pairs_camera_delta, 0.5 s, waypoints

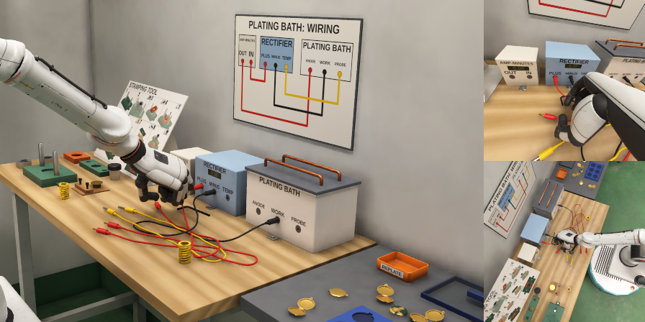R -204 105 1474, -12 77 63, 98 -3 21, 12, tips 24 43 154, 25 91 156, 9 61 105, -14 57 94, -31 56 84. Base. Camera 1323, 2 -96 -26

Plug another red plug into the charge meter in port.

position x=-20 y=+14 z=+29 rotation rx=+0.0 ry=+1.4 rz=+0.4 grip=-1 thumb thumb_x=+0 thumb_y=+0 thumb_z=+0 index index_x=+0 index_y=-1 index_z=+0 middle middle_x=+0 middle_y=+0 middle_z=+0 ring ring_x=+0 ring_y=+0 ring_z=+0 little little_x=+1 little_y=+0 little_z=-1 | base forward=+0 left=+0 turn_left=+0.0
